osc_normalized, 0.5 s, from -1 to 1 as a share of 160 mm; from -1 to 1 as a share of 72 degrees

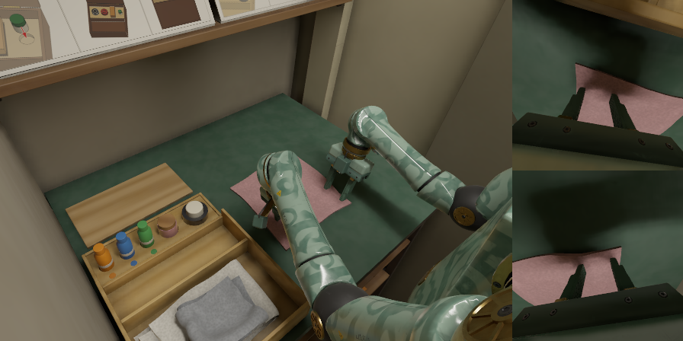R 450 -186 827, 0 27 -96, -100 2 1, 45. L 455 2 832, 0 -22 -97, 100 -2 0, 45. Base. Camera 135 416 1495, 53 -50 -69, -66 -75 4

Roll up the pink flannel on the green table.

[0.003, 0.015, -0.025, -0.007, 0.003, -0.002, 0.18, 0.008, 0.018, -0.042, 0.000, 0.000, 0.000, 0.18, 0.000, 0.000, 0.000]
